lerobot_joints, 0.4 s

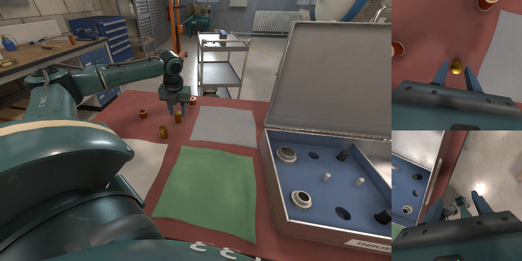R joints 132 64 -111 129 -75 91 -98, 358 -257 169, 17 -6 -98, -35 -94 -1, 68. L joints 84 80 -83 96 82 -86 49, 443 489 50, 13 10 -99, 54 -84 -2, 39. Torso joints 278. Base. Head 43 40. Camera 91 58 416, 56 52 -64, 68 -73 0
{"right_j1.pos": 132.3, "right_j2.pos": 64.5, "right_j3.pos": -110.9, "right_j4.pos": 129.0, "right_j5.pos": -75.5, "right_j6.pos": 91.3, "right_j7.pos": -97.9, "right_grip.pos": 62, "left_j1.pos": 84.2, "left_j2.pos": 80.3, "left_j3.pos": -83.0, "left_j4.pos": 96.3, "left_j5.pos": 81.5, "left_j6.pos": -85.7, "left_j7.pos": 48.5, "left_grip.pos": 36, "t1.pos": 278.3, "forward.pos": 0.0, "left.pos": 0.0, "turn_left.pos": 0.0, "pan.pos": 43.1, "tilt.pos": 40.0}

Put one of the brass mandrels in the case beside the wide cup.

{"right_j1.pos": 132.4, "right_j2.pos": 64.5, "right_j3.pos": -110.8, "right_j4.pos": 128.9, "right_j5.pos": -75.4, "right_j6.pos": 91.4, "right_j7.pos": -98.0, "right_grip.pos": 62, "left_j1.pos": 83.3, "left_j2.pos": 80.1, "left_j3.pos": -83.5, "left_j4.pos": 95.9, "left_j5.pos": 81.2, "left_j6.pos": -84.2, "left_j7.pos": 48.5, "left_grip.pos": 36, "t1.pos": 278.0, "forward.pos": -0.1, "left.pos": 0.1, "turn_left.pos": 0.0, "pan.pos": 43.0, "tilt.pos": 40.0}
